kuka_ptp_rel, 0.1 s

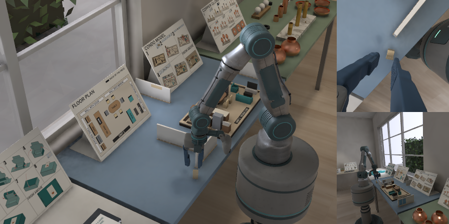R joints -42 12 140 -1 28 -69, 279 221 88, 0 -1 -100, -93 -38 0, 34. Torso joints 118. Base. Camera -412 1600 1463, 42 -69 -58, -86 -51 -1

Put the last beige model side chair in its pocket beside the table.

; hold
